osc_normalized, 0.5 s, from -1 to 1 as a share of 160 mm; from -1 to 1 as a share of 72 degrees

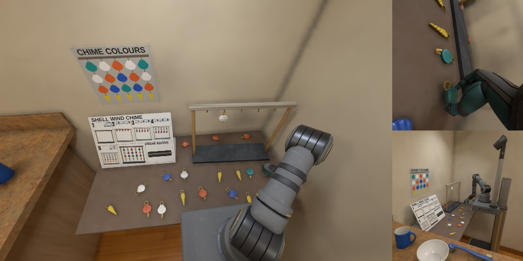R 368 -292 24, 18 -33 -92, 88 47 1, 23, tips 13 15 104, 13 63 105, 5 36 58. Base. Head -7 49. Camera 18 148 818, 66 -8 -75, -12 -99 0

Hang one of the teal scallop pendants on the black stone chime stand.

[0.073, 0.092, 0.572, 0.061, -0.030, -0.462, 0.80, 0.000, 0.000, 0.000, 0.000, 0.000, 0.000, 0.000, 0.000, 0.000, 0.000, 0.000, 0.000, 0.000, 0.000]
